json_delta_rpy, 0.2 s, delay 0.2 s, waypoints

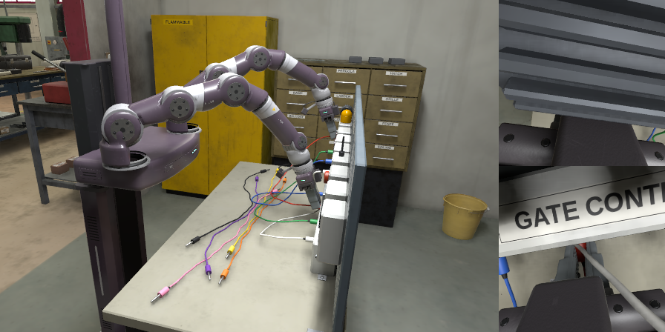R 570 94 55, 39 0 -92, -1 -100 0, 13. L 594 460 204, 37 0 -93, -1 -100 0, 13. Base. Camera 634 -1026 591, -24 91 -35, 96 27 2

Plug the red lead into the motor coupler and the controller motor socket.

{"right": {"position": {"x": -1.9, "y": -0.1, "z": -1.5}, "rotation": {"roll": 0.0, "pitch": -0.8, "yaw": -0.6}, "grip": 0.00}, "left": {"position": {"x": -1.6, "y": 0.0, "z": -1.4}, "rotation": {"roll": 0.3, "pitch": -1.2, "yaw": -0.5}, "grip": 0.00}, "base": {"forward": 1.3, "left": 0.0, "turn_left": -0.1}}
